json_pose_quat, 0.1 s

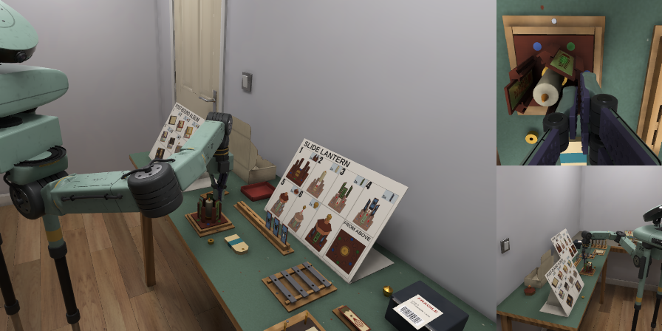R 622 278 919, 1 0 -100, 78 63 1, 1. Base. Camera 829 -654 1438, -11 91 -39, 99 15 6
{"arm": {"position": [0.622, 0.278, 0.919], "rotation": [0.002, 0.430, 0.903, 0.002], "gripper": 0.001}, "base": [0.000, 0.000, 0.000]}

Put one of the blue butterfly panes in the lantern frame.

{"arm": {"gripper": 0.016}}
